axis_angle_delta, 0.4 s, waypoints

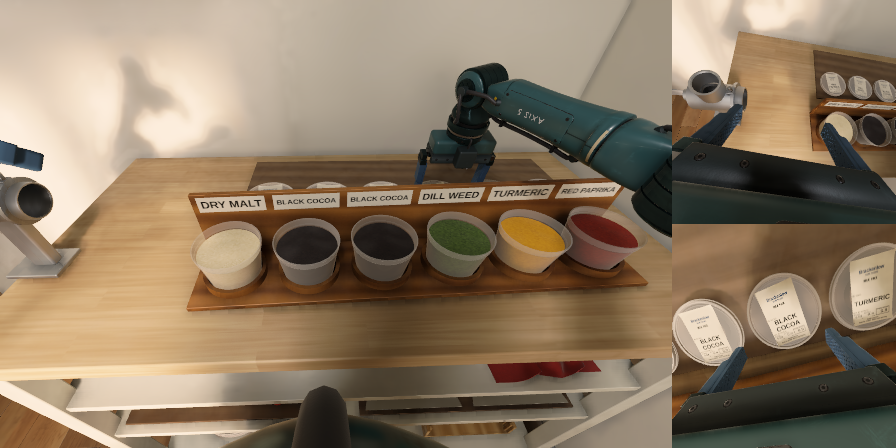R 630 -258 896, 11 -1 -99, -4 -100 0, 110. L 419 381 1090, 70 -10 -71, -14 -99 0, 110. Base. Head -2 41. Camera 114 -3 1247, 75 -3 -66, -4 -100 0

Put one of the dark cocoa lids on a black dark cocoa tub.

right position: -0.6 -0.5 -3.4; rotation: -0.32 -0.91 -0.26 0.3
left position: 0.0 0.0 0.0
